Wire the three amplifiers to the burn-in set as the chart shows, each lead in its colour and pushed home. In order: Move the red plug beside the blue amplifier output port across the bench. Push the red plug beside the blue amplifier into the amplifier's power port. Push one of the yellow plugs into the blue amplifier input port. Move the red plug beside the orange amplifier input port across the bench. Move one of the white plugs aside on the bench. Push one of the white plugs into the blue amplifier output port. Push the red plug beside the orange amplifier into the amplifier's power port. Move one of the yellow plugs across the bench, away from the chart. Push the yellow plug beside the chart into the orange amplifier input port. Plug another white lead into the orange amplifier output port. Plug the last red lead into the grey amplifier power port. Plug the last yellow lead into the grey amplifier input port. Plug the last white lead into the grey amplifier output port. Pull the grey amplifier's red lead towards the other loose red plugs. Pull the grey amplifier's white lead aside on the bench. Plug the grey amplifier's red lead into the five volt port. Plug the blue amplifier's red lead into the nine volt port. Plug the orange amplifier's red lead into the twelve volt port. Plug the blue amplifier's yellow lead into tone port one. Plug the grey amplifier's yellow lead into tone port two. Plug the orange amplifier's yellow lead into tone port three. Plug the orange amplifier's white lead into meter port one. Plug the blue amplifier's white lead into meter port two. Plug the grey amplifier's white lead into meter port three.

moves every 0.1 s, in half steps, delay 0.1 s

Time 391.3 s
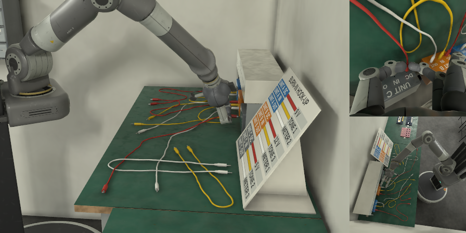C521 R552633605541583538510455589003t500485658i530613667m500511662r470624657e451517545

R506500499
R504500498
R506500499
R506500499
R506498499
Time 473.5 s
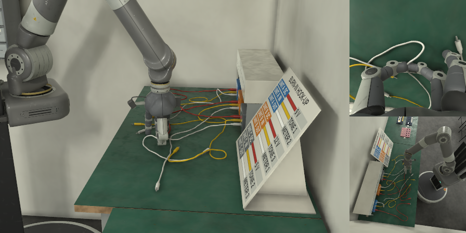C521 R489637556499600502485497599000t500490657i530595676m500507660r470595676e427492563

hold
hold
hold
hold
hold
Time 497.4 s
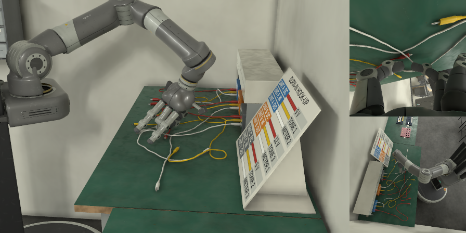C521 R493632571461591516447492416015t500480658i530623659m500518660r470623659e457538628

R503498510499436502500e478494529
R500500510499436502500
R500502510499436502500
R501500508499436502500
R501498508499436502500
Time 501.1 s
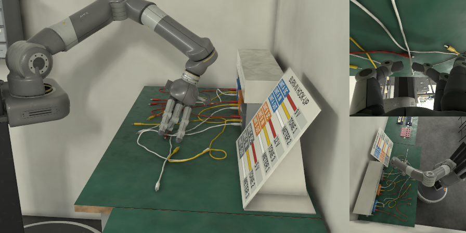C521 R494632573457590492500491400019t500478658i530622659m500520660r470622659e450535636

R497500490502564497500e526514475
R496500489500564497500
R496500492500564497500
R496500492501564498500
R496500489501564498500
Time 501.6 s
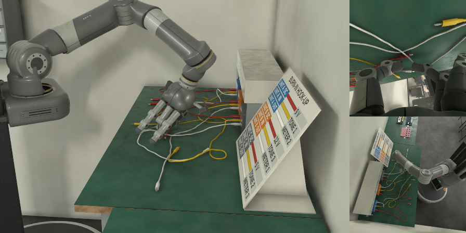C521 R493632571463591518440492420019t500478658i530622659m500520660r470622659e456538630

R496500492500562497500
R495500494498560499500e509522502
R496500495500554500500e508522503
R498502496501546498500
R498502496500534497500
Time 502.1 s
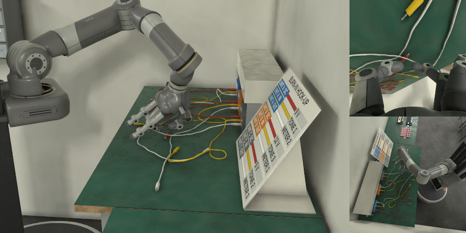C521 R493632570480592535406493466019t500478658i530622659m500520660r470622659e459543628

R497502498500526500500
R498500499500516500500
R500500497500508500500
hold
hold
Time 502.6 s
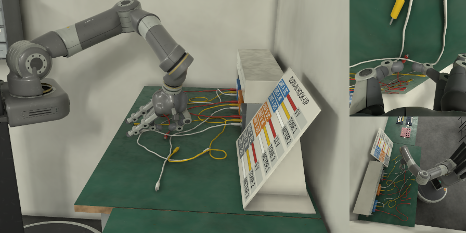C521 R493632569487592537402493483019t500478658i530622659m500520660r470622659e460545629

hold
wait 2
R499500502500492500500t500502499i500502498m500499499r500502498
R500498503500484500500t500504498i500500499m500496498r500500499
R503498502500476500500t500502500i500502498m500499500r500502498
R503498502500466500500t500503499i500502498m500496499r500502499
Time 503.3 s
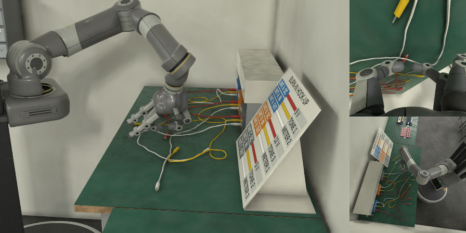C521 R493632569484592536403493475015t500480657i530620661m500518659r470620661e459544629

R502498504500456503500t500504498i500499501m500494497r500499501
R502498507500448503500t500499501i500505495m500501501r500504496e497488498
R505500506502440501500i500505496
R506500509502436501500
R504500508500436500500i500505496r500505496
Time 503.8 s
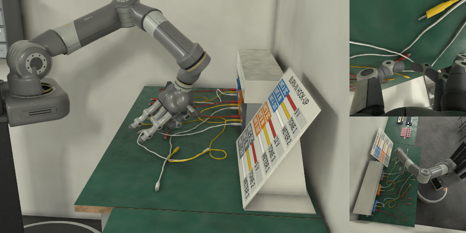C521 R493632570467591525427492432014t500480658i530621660m500517659r470621660e458540628

R503500510499436502500
R501500508499436502500i500501499r500504497e482494521
R503500510499436502500i500501499r500501499
R501498508499436502500i500502498
R503498510499436502500
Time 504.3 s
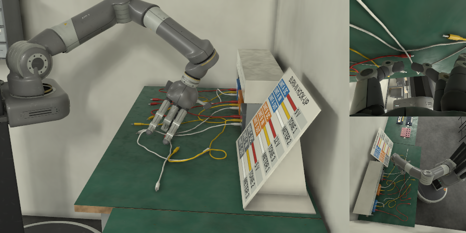C521 R494632572458591500482492402015t500479658i530623658m500518660r470624657e454537632

R503500510499436502500
R500500510499436502500r500502498e464488535
R498500509499436502500e458488539
R498500509497436500500
R498500509497436500500
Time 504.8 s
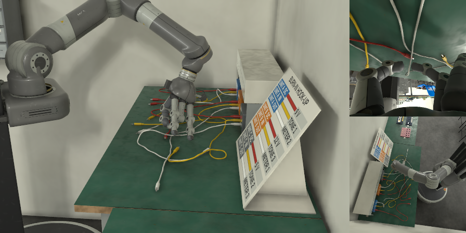C521 R494632574464590475543492410016t500479658i530623659m500518660r470623659e444532641

R498498509497434500500
R500498507497436500500
R500500507497440500500
R498500506497446500500
R498500506499456502500
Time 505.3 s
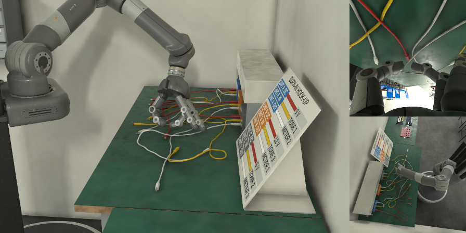C521 R495632576485589457587491452016t500479658i530623659m500518660r470623659e430524647

R499502504500466500500
R499502502498474499500
R499500502498482499500
R499500502500490500500
hold
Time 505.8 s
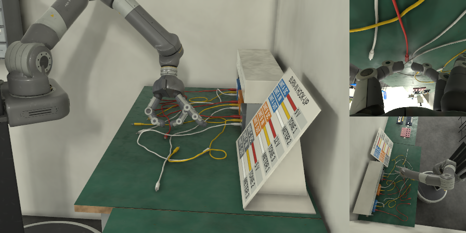C521 R494632577497589454597491478016t500479658i530623659m500518660r470623659e423518647

hold
hold
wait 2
R501500498500508500500t500498500m500502501e504512508
R501498498500516500500
R501498498500526500500m500502500
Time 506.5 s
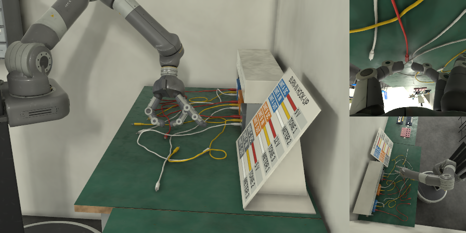C521 R494632576496589454596491474017t500479658i530623659m500519660r470623659e423518647

R501498496501534498500
R502500494503544500500
R502500494502552501500
R502500491502558501500
R500500493501564498500
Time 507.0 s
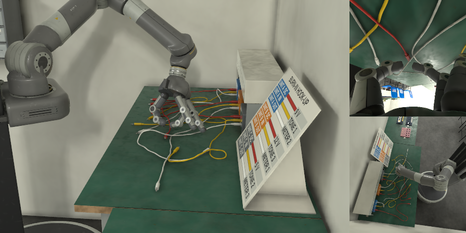C521 R494632575478589460578491438020t500478658i530623659m500520660r470623659e431525647

R502500491501566498500
R502500491503564500500e552528471
R500500490503564500500e547526470
R498500489501566498500
R497500490501566498500
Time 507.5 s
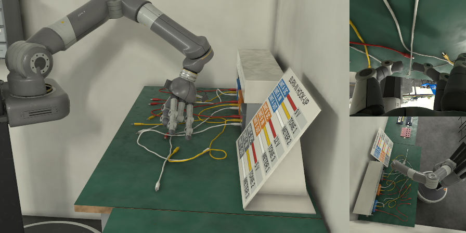C521 R494632574460590481525491404020t500477658i530623659m500520660r470623659e445533640

R499500492502564497500
R500500490502564497500
R497500490501564498500
R497500490501564498500e525516476
R497500490501564498500
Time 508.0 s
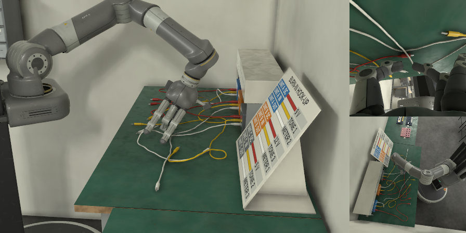C521 R494632572459591508463491408020t500477658i530623659m500520660r470623659e454537632

R496500492501564498500
R494500491501564498500
R494500491498564499500
R496500492498560499500
R496500495500552497500e508522503
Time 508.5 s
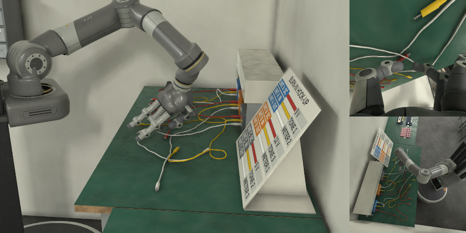C521 R493632570473592530415492447020t500477658i530623659m500520660r470623659e458541628

R496502495501546498500
R498502496500536500500
R498502496500526500500
R498500499500516500500
R498500499500508500500
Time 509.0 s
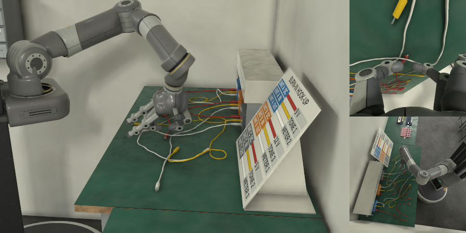C521 R493632569486592537402493481020t500477658i530623659m500520660r470623659e460545629

hold
hold
hold
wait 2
R500500500500492500500t500502499i500502498m500498499r500502498
R502500501500484500500t500504498i500499500m500495498r500499500
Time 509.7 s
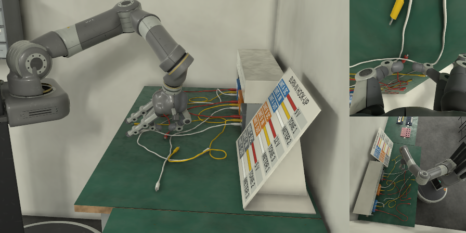C521 R492632569486592537402493482020t500478658i530623659m500520660r470623659e460546629

R502498504500474500500t500502499i500502498m500498499r500502498
R502498504500466500500t500503499i500501499m500496499r500501499
R504498505502456501500t500499501i500505495m500501501r500505495
R504498505502448501500t500501500i500503497m500498500r500504497
R505498506500442500500t500499501i500505496m500502502r500505496
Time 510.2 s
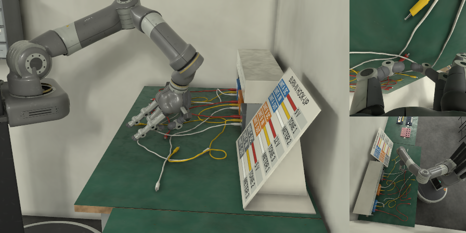C521 R493632570475591532413493451013t500480657i530620661m500517659r470620661e459542628

R504500508499436502500m500501501r500505496e490492510
R504500511500434503500e489496514
R503500510500436503500i500504496e485490516
R503500510499436502500
R503500510499436502500
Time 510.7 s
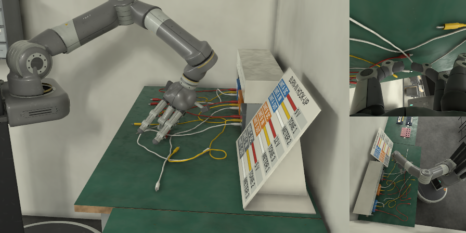C521 R494632571459591511458492410015t500480658i530622659m500518660r470625657e456538630

R501500508499436502500i500504496
R501498508499436502500i500503497
R501500508499436502500
R503500510499436502500e464490535
R500500510499436502500e458488536
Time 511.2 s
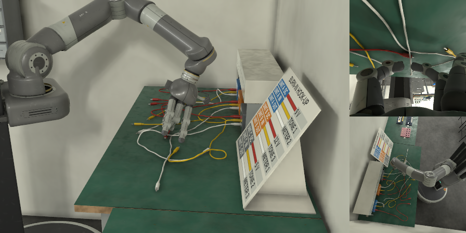C521 R494632573460590484520492402015t500480658i530621660m500518660r470625657e449534637

R498500509499436502500i500503497e454482535
R498498509497436500500
R500498507497436500500
R498500509497438500500i500503497
R500500507498440499500
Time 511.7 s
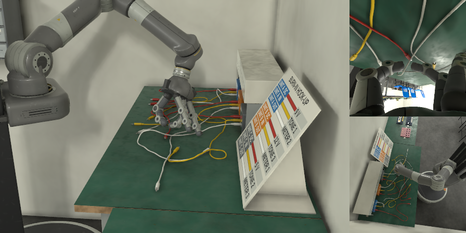C521 R494632575476589462574492433015t500480658i530620661m500518660r470625657e436528645

R498500506498446499500i500503497
R496500505497454500500i500503497
R499502504497464500500i500506494
R500502503500474500500
R499500502500484500500
